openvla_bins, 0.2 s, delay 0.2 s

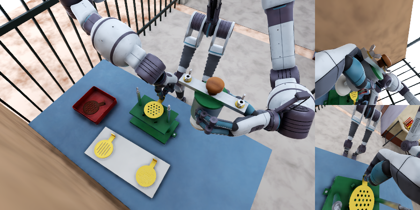R 27 -46 867, -10 64 76, 75 -45 48, 0, tips 21 47 153, 26 64 155, 9 56 78. L 160 -6 562, -77 -53 36, 64 -66 40, 81, tips 21 -5 153, 28 -106 154, 5 -107 154. Base. Camera 871, -1 -53 -85

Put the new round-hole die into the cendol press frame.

128 128 128 128 128 128 0 129 129 127 128 128 128 128 128 128 128 128 128 128 128 128 143 127 128 128 128 128 128 128 128 128 128 128 128
